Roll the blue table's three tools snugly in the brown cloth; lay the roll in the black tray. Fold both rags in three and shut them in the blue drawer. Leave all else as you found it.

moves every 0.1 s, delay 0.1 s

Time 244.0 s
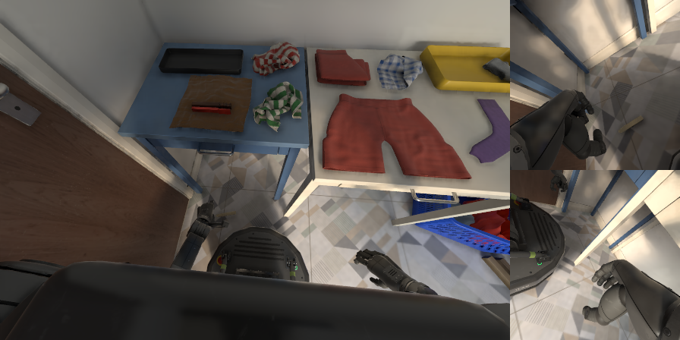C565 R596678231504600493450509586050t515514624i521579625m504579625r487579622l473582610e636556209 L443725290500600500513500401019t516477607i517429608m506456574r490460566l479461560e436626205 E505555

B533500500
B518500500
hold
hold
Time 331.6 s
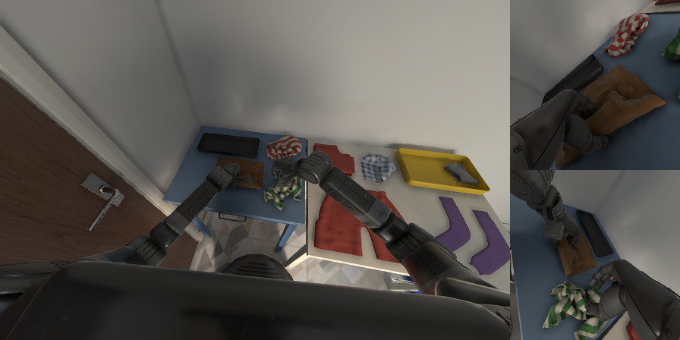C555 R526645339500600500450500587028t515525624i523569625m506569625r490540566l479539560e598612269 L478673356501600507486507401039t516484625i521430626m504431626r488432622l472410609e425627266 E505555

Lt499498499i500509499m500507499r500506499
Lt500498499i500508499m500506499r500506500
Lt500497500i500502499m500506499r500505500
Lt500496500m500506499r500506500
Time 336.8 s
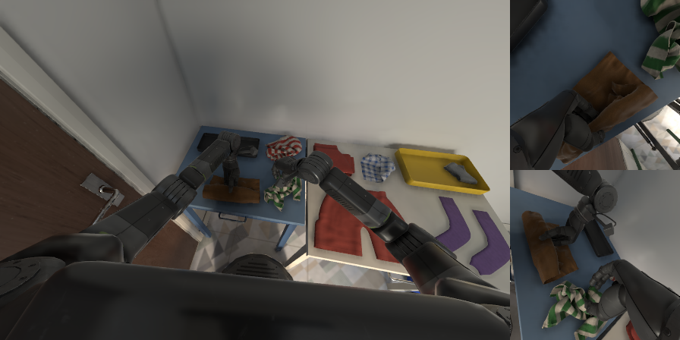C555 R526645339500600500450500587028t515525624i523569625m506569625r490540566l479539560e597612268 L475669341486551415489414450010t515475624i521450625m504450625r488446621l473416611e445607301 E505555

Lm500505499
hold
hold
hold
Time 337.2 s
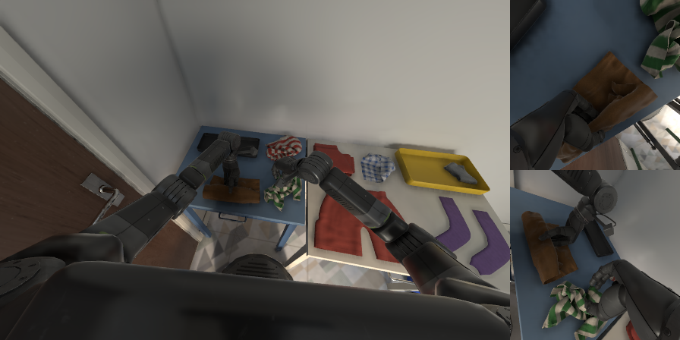C555 R526645339500600500450500587028t515525624i523569625m506569625r490540566l479539560e598612268 L475669340486551415489414450010t515475624i521450625m504450626r488447622l473416611e445607301 E505555

Li499505499
L498504496500500499500
L498504496502500498500r500501500
L498504496505499498500t501489498m500505498e486508492
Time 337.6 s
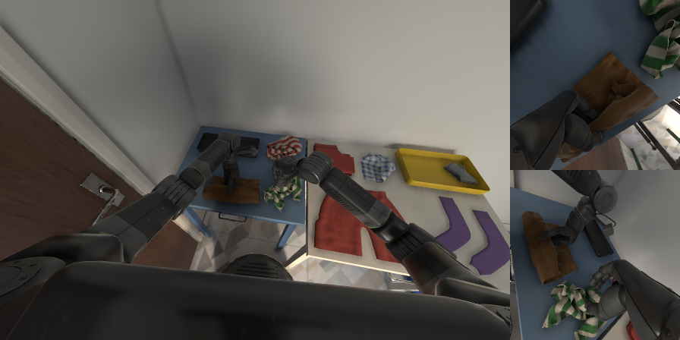C555 R526645339500600500450500587028t515525624i523569625m506569625r490540566l479539560e598612268 L475669340486552416489415449010t514475624i521450626m504451626r488447621l473417611e445607301 E505555

L498503496506499498500i500505498e482508491
L498503496507500498500e481508490
L498503497508500497500e483509489
L499503497509500497500
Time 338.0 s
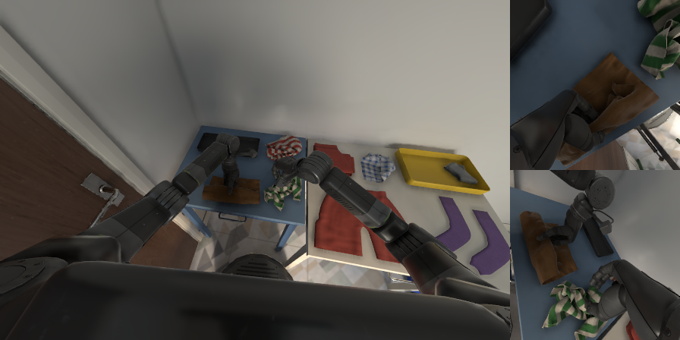C555 R526645339500600500450500587028t515525624i523569625m506569625r490540566l479539560e598612269 L475670340487560421487420442009t515476624i521451625m503452626r488448622l473417611e439610298 E505555

L499503498510499497500
L499503498510500497500
L499503498510500497500
L499502497510500497500
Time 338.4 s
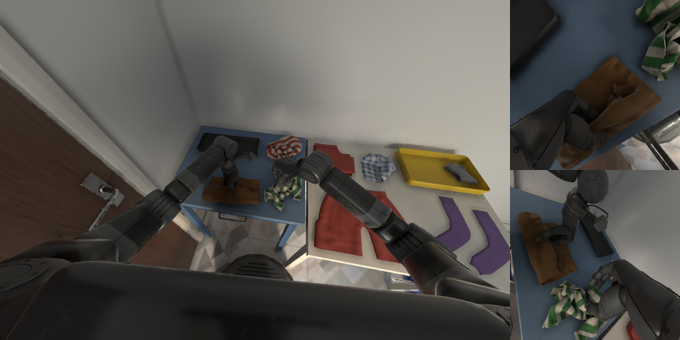C555 R526645339500600500450500587028t515525624i523569625m506569625r490540566l479539560e598612269 L475671340489570430485429431009t515475624i521451625m503452626r488448622l472416611e433613293 E505555

L499502497510500498500i499505498
L499502498508500498500
Lr500501500
hold
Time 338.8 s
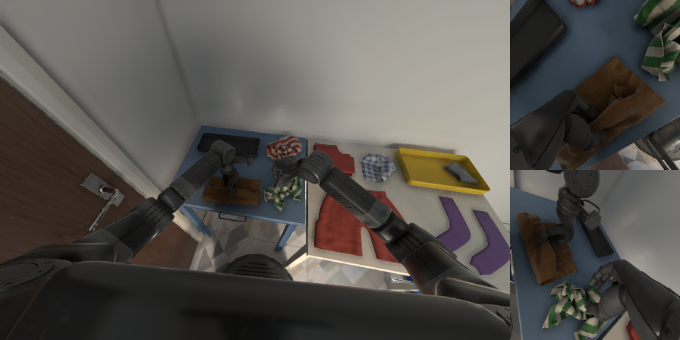C555 R526645339500600500450500587028t515525624i523569625m506569625r490540566l479539560e598612269 L475672340490578439484438423009t515475624i521451625m503452626r488448622l472413610e429616289 E505555

hold
hold
L500500499501500499500t501490498i500503499m501502498r500499500l500498499
L500499499503500499500t500494499i500494501m500493500r500496500l500504500
L500499498504500498500t500501500i500483501m500484500r499484501l501509500
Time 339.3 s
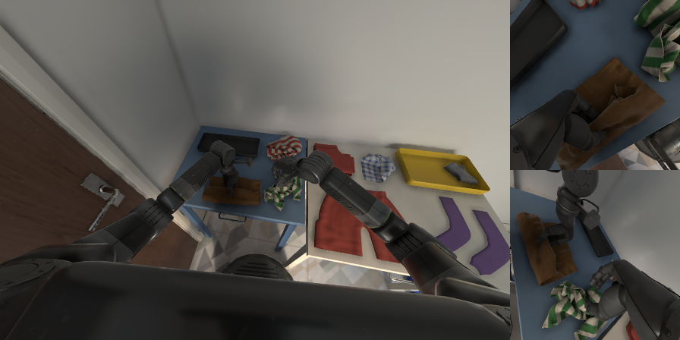C555 R526645339500600500450500587028t515525624i523569625m506569625r490540566l479539560e598612269 L475672340491579440484439423009t515475624i521450625m504451626r488448621l472413610e428617288 E505555

L500498498504500498500t500504501i500484500m500481501r500481501l500510500
L499497498504500499500t500505500i500484499m501488499r500487500
L499496499504500500500t500503500i500491499m501492499r500494499l500504499
L499497499504500500500
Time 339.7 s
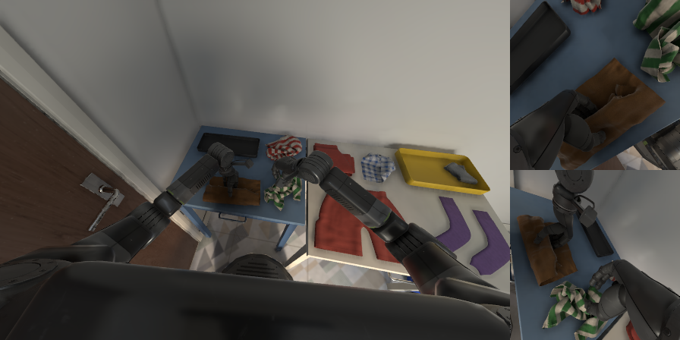C555 R526645339500600500450500587028t515525624i523569625m506569625r490540566l479539560e598612268 L475671339492582444483443419030t515477624i521431625m504432626r488430622l472424610e426618286 E505555

L500497499504500499500i500499500
L500498499503500499500r500499500
L500497500503500499500
L500498500503500499500
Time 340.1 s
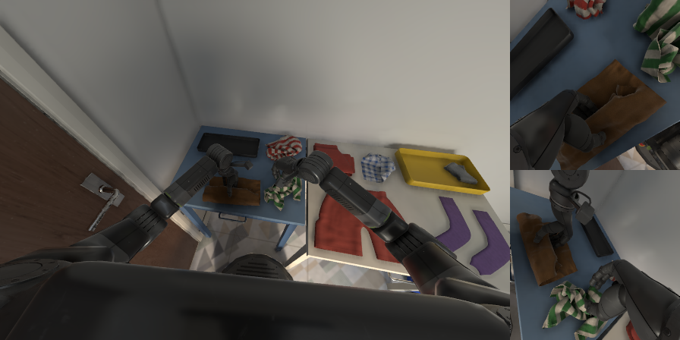C555 R526645339500600500450500587028t515525624i523569625m506569625r490540566l479539560e598612268 L475671340493585448482447417034t515478624i521429625m504429625r487428621l472426609e424618284 E505555

L500497500503500500500
L501493502503500500500
L501488504504500499500
L501485506505500499500
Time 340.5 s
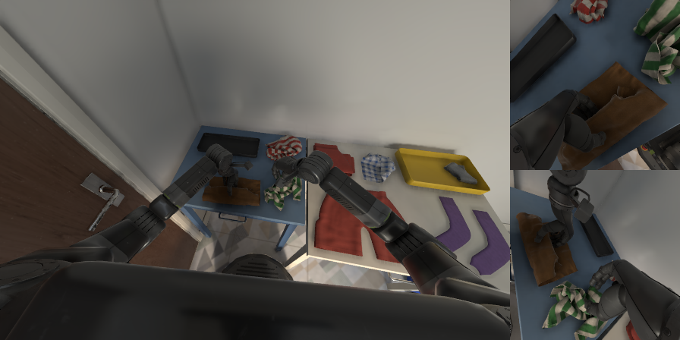C555 R527645339500600500450500587028t515525624i523569625m506569625r490540566l479539560e598612268 L475670340493587451482450415034t515478624i521429625m504429625r487428621l472426609e423618283 E505555

L500485505506499499500t500503500i500497500m500497500r500497500l500497500
L500487501509499499500t500508500i500491500m500491500r500491500l500493500
L499489496511498499500t500513500i500487500m500486500r500487500l500487500
L499490493513498499500t500515500i500486500m500486500r500486500l501488500
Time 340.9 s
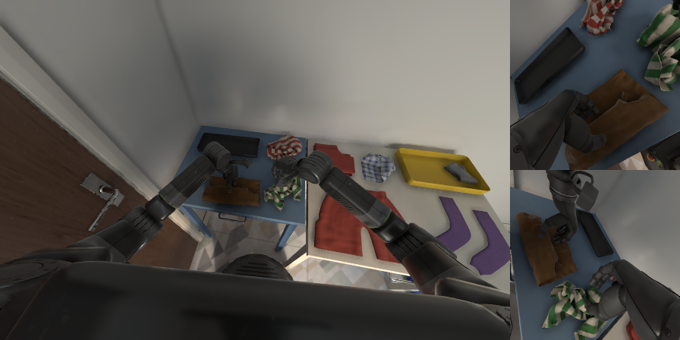C555 R526645339500600500450500587028t515525624i523569625m506569625r490540566l479539560e598612268 L476664342495592460482460410046t515483624i521422625m504422625r487422622l472420609e421618282 E505555

L498489492513498499500
L499490492514498498500
L499490492513498498500l500498499
L499490493514498498500
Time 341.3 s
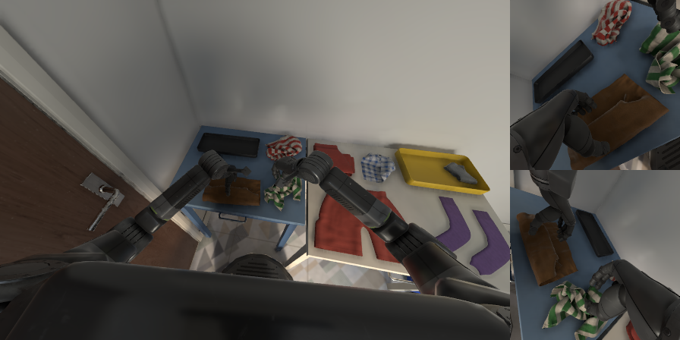C555 R527645339500600500450500587028t515525624i523569625m506569625r490540566l479539560e598612269 L475661341498597478484477404070t515496624i521411625m504411625r487411622l473410609e416620276 E505555

L498490494513498499500
L499494495508499499500l500500501
Ll500501501
Ll500501500
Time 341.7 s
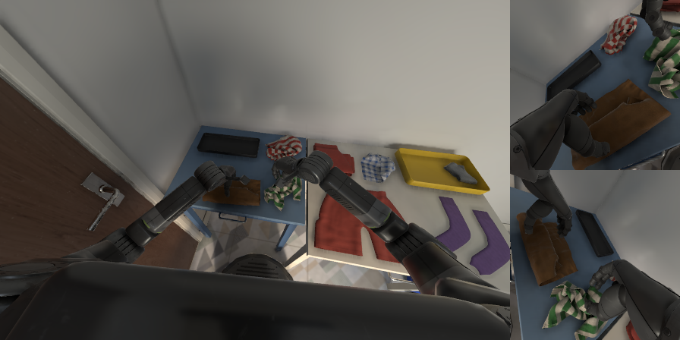C555 R527645339500600500450500587028t515525624i523569625m506569625r490540566l479539560e598612269 L475658339500600491486492401070t515496624i521411625m504411625r487410622l473408608e412621269 E505555

Ll500499500
hold
L500500501t500494500i500506500m500506500r500506500l500507501
L501501504t500489500i500512500m500511500r500511500l500514501
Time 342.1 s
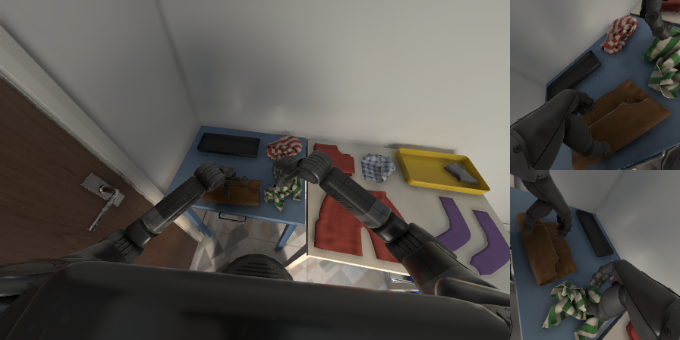C555 R527645339500600500450500587028t515525624i523569625m506569625r490540566l479539560e598612269 L475658339500600491486491401070t515496624i521411625m504411625r487411622l473408608e412621268 E505555

L501502506t500488500i500513500m500512500r500512500l500513500
L501502507500499501500t500489500i500512500m500512500r500512500l500510500
L501502507t500490500i500512500m500512500r500512500l500511500
L501502508t500490500i500512500m500512500r500512500l500512500
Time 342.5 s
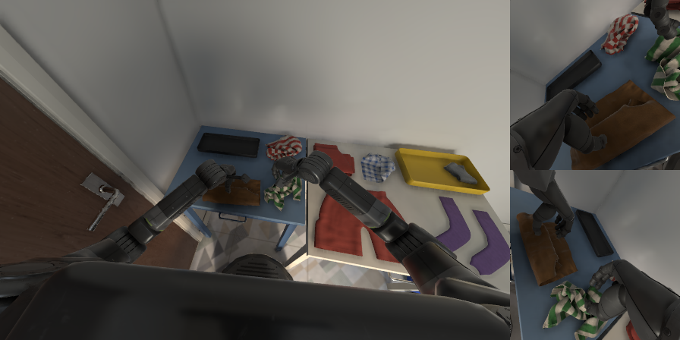C555 R527645339500600500450500587028t515525624i523569625m506569625r490540566l479539560e598612269 L475659342499600491487491401040t515482624i521427625m504427626r487426622l473426609e413621270 E505555

L501502508t500490500i500507500m500506500r500507500l500505500
L500502507t500490500i500505500m500506500r500505500l500504500
L500502507t500498499m500502499r500503500
L500502507501499500500t501495498i500506499m500505499
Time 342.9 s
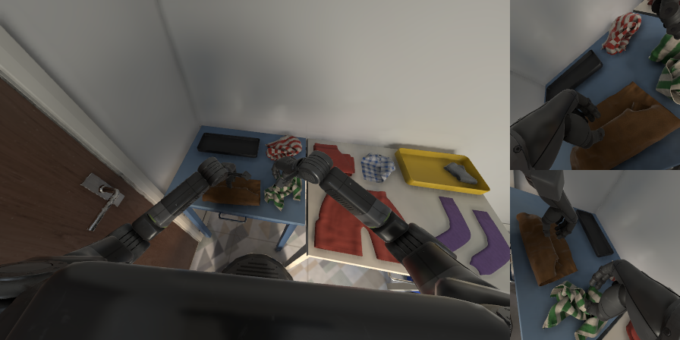C555 R526645339500600500450500587028t515525624i523569625m506569625r490540566l479539560e598612269 L475660345499600491487491401018t515470625i521437625m504437626r487436622l472435609e415621272 E505555

L501502507t501500500i500501500m500501500
L501502507t500496500i500501500m500501500
L501503508t500493498i500502499m500501499
L501503507500499501500t500502500i500499500m500499500
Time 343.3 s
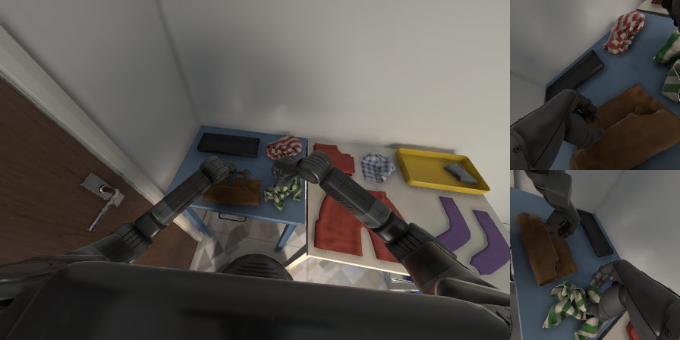C555 R526645339500600500450500587028t515525624i523569625m506569625r490540566l479539560e598612269 L476661348499600492488492401013t515467624i521440625m504439625r487438622l472436609e416621273 E505555

L501504506t500502501
L501505504
L500506503
L500507503
